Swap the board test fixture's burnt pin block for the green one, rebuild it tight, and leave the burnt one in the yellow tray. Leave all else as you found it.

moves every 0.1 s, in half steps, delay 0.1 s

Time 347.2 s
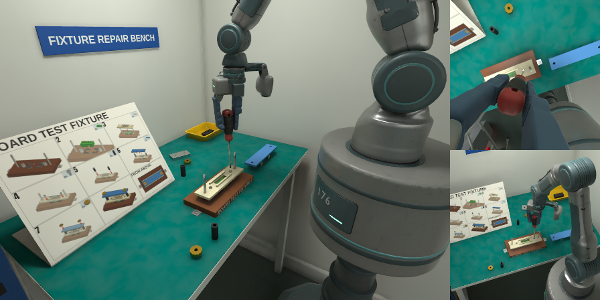C525 R506573437500600500594500533030e560435411

R501516498500498500500
R503514499500502500500
R505508498500522500500
R506504496500548500500
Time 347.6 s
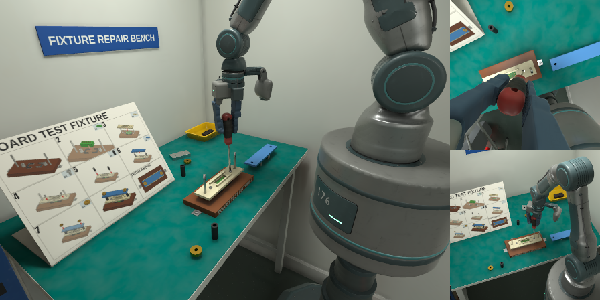C525 R505576437500600500595500532030e557436412

R506502493500576500500
R505502493500598500500
R504502492498610500500
R503502493498614500500
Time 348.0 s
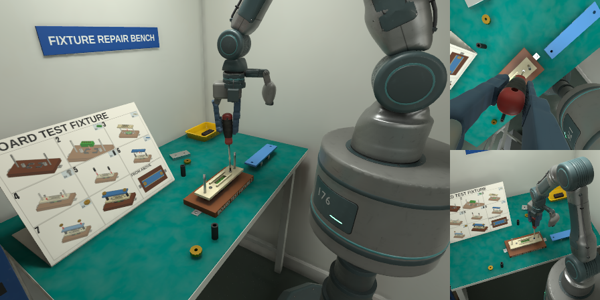C525 R506576436500600501597500474030e558436411

R502502493498614501500
R500502493498614501500
R500502494497612500500
R498502496497612501500
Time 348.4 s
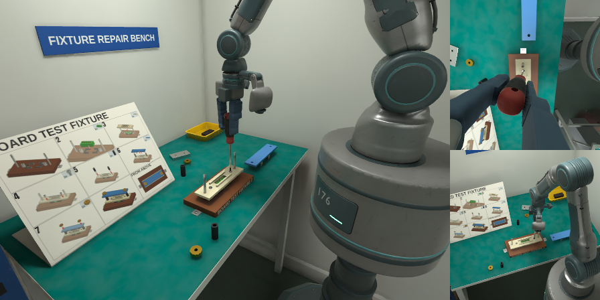C525 R505576435500600500547500412030e557436411

R497502497497614501500
R497502495500614500500
R498502498500612500500
R498502500499612502500
